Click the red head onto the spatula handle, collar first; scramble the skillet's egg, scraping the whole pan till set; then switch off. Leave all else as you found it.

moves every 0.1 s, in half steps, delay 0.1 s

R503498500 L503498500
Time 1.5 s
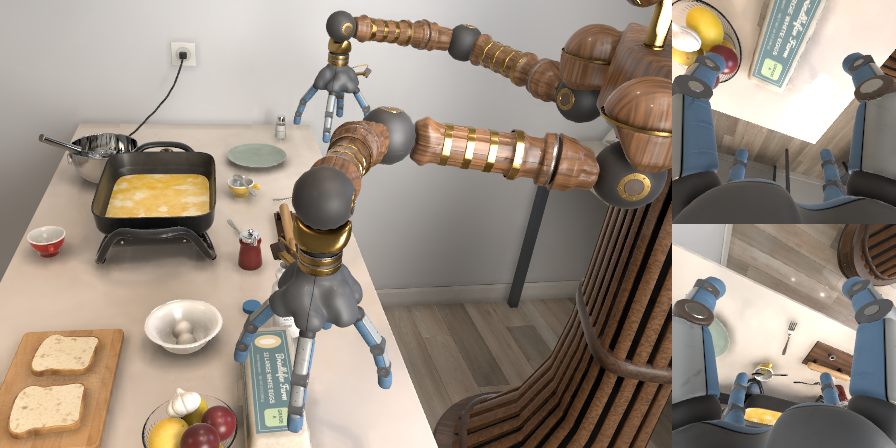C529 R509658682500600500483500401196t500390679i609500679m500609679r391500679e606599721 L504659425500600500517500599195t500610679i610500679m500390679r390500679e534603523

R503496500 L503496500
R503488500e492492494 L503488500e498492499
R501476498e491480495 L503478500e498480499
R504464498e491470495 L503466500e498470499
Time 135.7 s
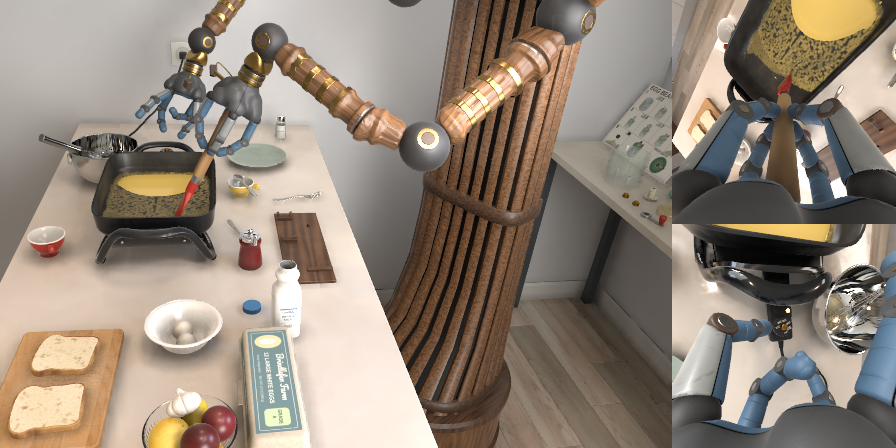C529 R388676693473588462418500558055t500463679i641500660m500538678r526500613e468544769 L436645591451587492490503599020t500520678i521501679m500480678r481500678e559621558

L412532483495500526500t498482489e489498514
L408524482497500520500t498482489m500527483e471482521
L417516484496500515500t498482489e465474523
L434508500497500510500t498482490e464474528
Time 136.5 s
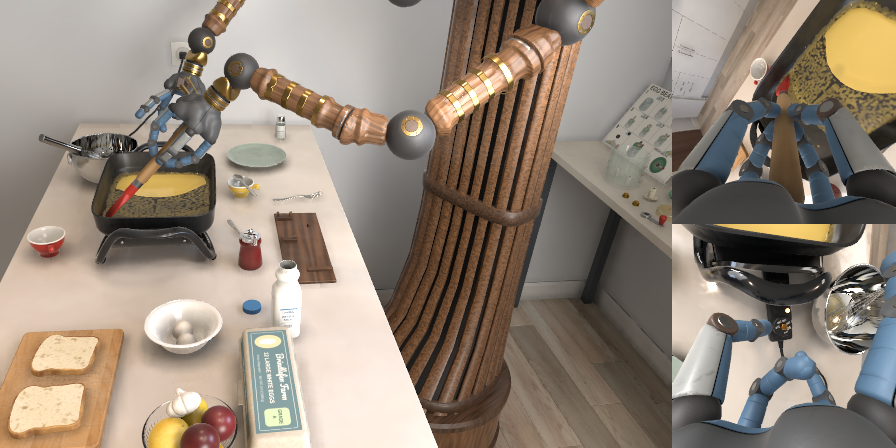C529 R387676693473588462418500558055t500463679i641500660m500538678r526500613e468544769 L407652593434575488488505599020t500521678i521501679m500481678r481500678e552618566

L565488527502500494500t498482489
L586482516503500490500t498482489e525520481
L599478516503500482500t498482489r528500481e520510480
L592470515505500474500t498482489e501492488
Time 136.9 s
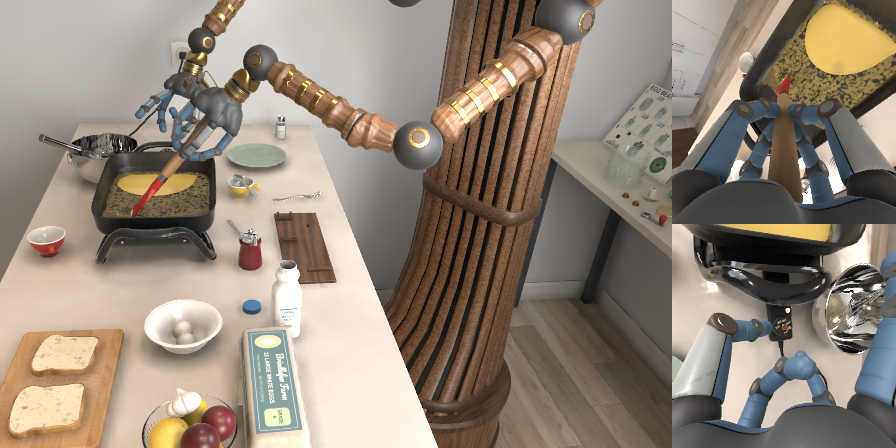C529 R387676693473588462418500558055t500463679i641500660m500538678r526500613e468544769 L422650599439578490489504599020t500520678i521501679m500481678r481500678e556623565

L579466515507500465500t498482489e477470497
L559464512508500460500t498482489e459452504
L540464508508500460500t498482489r529500481e449440511
L519470515505500464500t498482489
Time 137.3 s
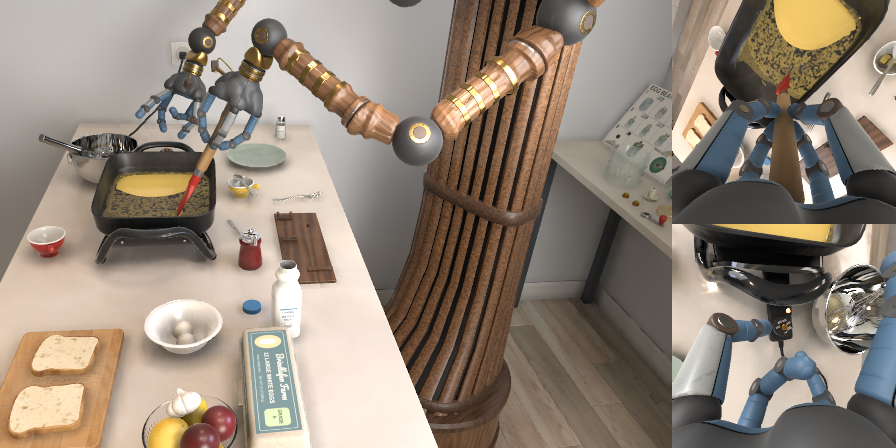C529 R388676693473588462418500558055t500463679i641500660m500538678r526500613e468544769 L438644602459591494490502599020t500520678i520501679m500481678r481500678e555620563

L501478531506500469500t498482489
L494484544503500487500t498482489
L499490547498500506500t498482490m500526484
L498504532496500522500t498482489
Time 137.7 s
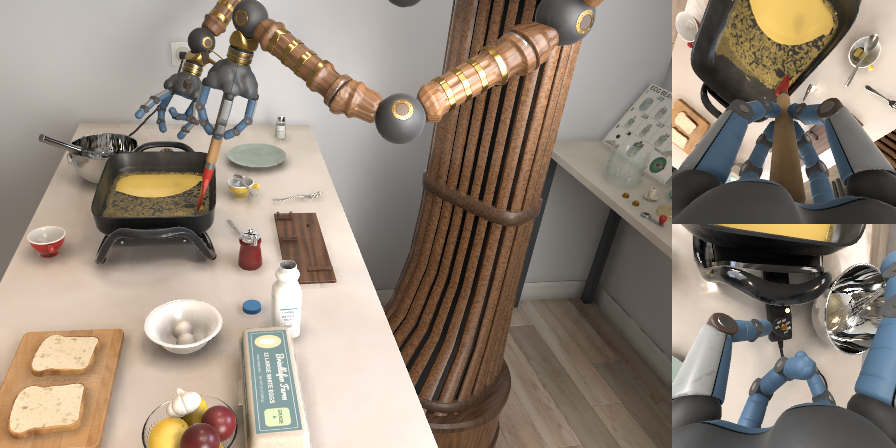C529 R387676693473588462418500558055t500463679i641500660m500538678r526500613e468544769 L438640609473596496490502599020t500521678i520501679m500481678r481500678e545610569

L488522509496500532500t498485492i475500486m500522487r525500485
L470536492495500536500t498487493i478500488m500520489r522500487
L451540488494500538500t498485491i475500485m500522487r526500484e529538495
L430538486493500532500t498483490i472500483m500525485r528500482e512518504
